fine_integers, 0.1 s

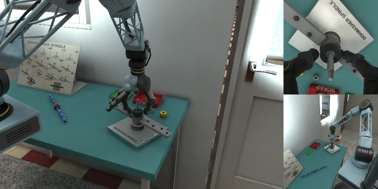R 568 -230 115, 0 0 -100, -50 86 0, 49, tips 0 -37 176, 30 125 157, 0 35 178, -30 125 157. Camera -197 -794 669, 73 52 -45, 58 -81 1
56773,-23029,11516,8174,-30332,18,4916,0,-3744,17567,3034,12505,15665,0,3502,17812,-3034,12455,15675

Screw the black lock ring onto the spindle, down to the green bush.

56779,-23046,11500,13936,-28157,15,4861,0,-3717,17567,3034,12533,15683,0,3471,17807,-3034,12407,15722
